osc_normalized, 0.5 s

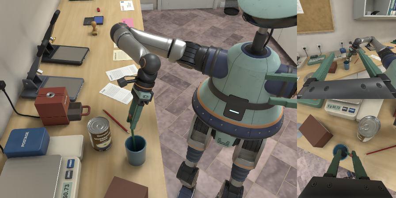R 386 -318 166, 43 -12 -90, -66 -72 -22, 33. L 315 67 430, 24 -97 -7, -97 -24 5, 80. Camera 879 0 847, -64 -33 -69, -45 89 0

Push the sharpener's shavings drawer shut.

[-0.054, 0.012, 0.113, 0.000, 0.000, 0.000, 0.15, 0.000, 0.000, 0.000, 0.000, 0.000, 0.000, -1.00]
